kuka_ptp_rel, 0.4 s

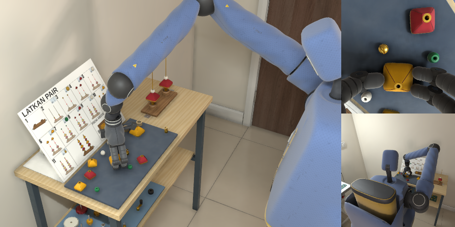R joints 118 2 -122 94 -57 26 46, 748 145 779, 0 1 -100, -72 70 0, 42, tips 0 -33 159, 15 31 160, -15 31 160. Torso joints 465. Base. Camera -3 1176 1945, 36 -71 -60, -89 -46 1

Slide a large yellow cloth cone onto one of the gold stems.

PTP_REL {A1 0.41, A2 0.15, A3 0.27, A4 0.09, A5 -0.29, A6 0.38, A7 -0.07}
GRIP(26.7)
SET_thumb({thumb_x 0.0, thumb_y 1.0, thumb_z 0.1})
SET_index({index_x 0.0, index_y -3.0, index_z -0.7})
SET_middle({middle_x 0.0, middle_y -2.1, middle_z -0.2})
